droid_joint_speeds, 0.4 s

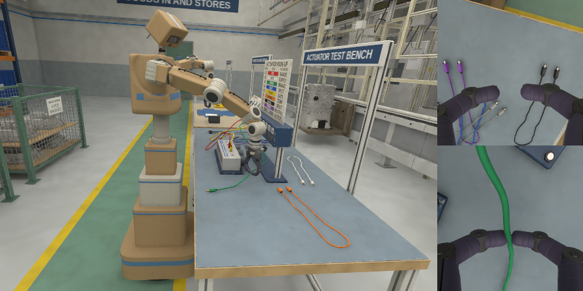R joints 81 20 -144 35 -42 37 -174, 496 -405 44, 0 0 -100, 50 -87 0, 2, tips 0 -10 130, 0 8 131. L joints 114 61 -110 128 -84 9 82, 303 361 239, 0 -1 -100, -29 96 0, 22, tips 0 19 130, 0 -19 131. Torso joints 593. Base. Camera 210 -1471 550, 10 94 -32, 99 -9 5

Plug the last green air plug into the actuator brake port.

[0.01, 0.00, 0.00, 0.01, 0.00, -0.01, 0.00, 0.98, 0.000, -0.038, 0.030, 0.000, 0.042, 0.032, 0.00, 0.00, 0.00, 0.00, 0.00, 0.00, 0.00, 0.83, 0.000, 0.000, 0.000, 0.000, 0.000, 0.000, 0.000, 0.000, 0.000, 0.000]
